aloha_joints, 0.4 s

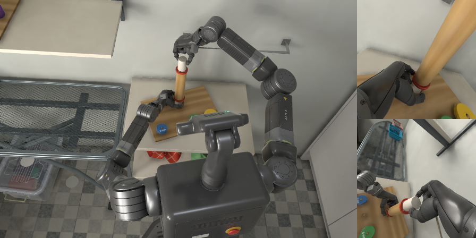R joints 103 23 -74 71 89 -74 1, 606 -50 312, 0 -1 -100, 68 73 -1, 18, tips 16 23 124, 16 68 126, 7 45 63, -10 43 56, -22 42 51. L joints 41 15 -42 81 43 -36 58, 601 -44 48, 6 -84 -55, -100 -8 0, 33, tips 15 -14 124, 15 -80 126, 7 -43 74, -10 -40 66, -22 -39 60. Torso joints 241. Base. Camera -281 202 1217, 55 -16 -82, -20 -98 6
[0.719, 0.257, -0.734, 1.410, 0.754, -0.631, 1.017, 0.34, 0.015, -0.014, 0.124, 0.015, -0.080, 0.126, 0.007, -0.043, 0.074, -0.010, -0.040, 0.066, -0.022, -0.039, 0.060, 1.790, 0.404, -1.285, 1.234, 1.556, -1.288, 0.024, 0.19, 0.016, 0.023, 0.124, 0.016, 0.068, 0.126, 0.007, 0.045, 0.063, -0.010, 0.043, 0.056, -0.022, 0.042, 0.051, 0.241, 0.000, 0.000, 0.000]

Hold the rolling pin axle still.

[0.720, 0.257, -0.734, 1.409, 0.754, -0.631, 1.016, 0.32, 0.015, -0.016, 0.124, 0.015, -0.078, 0.126, 0.007, -0.043, 0.074, -0.010, -0.040, 0.066, -0.021, -0.039, 0.060, 1.789, 0.403, -1.284, 1.232, 1.555, -1.288, 0.022, 0.03, 0.018, 0.046, 0.117, 0.018, 0.047, 0.119, 0.007, 0.045, 0.063, -0.010, 0.043, 0.055, -0.022, 0.042, 0.051, 0.241, 0.000, 0.000, 0.000]
